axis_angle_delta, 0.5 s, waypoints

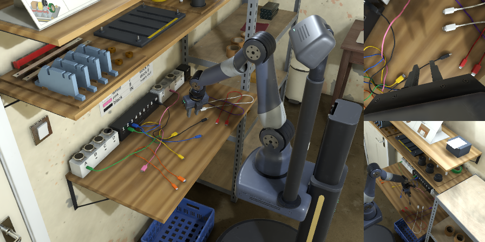R 481 -78 991, 24 -17 -96, -58 -81 0, 30. Base. Camera -216 1256 2085, 39 -69 -60, -88 -48 -1

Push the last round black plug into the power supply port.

position: -2.1 -3.4 0.0; rotation: -0.13 -0.07 -0.99 55.4
base: 0.0 0.0 0.0
